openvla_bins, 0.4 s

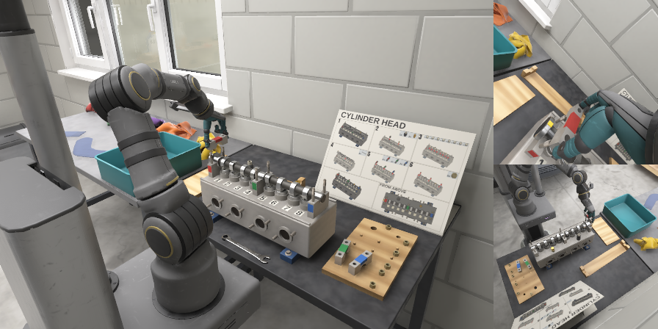R -93 -76 1099, 4 89 45, 67 -37 65, 49, tips 12 -2 105, 13 83 105, 6 38 52. Base. Camera 1433, -5 -90 -44

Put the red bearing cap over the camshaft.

126 133 131 128 128 128 108 128 128 128 128 128 128 128 128 128 128 128 128
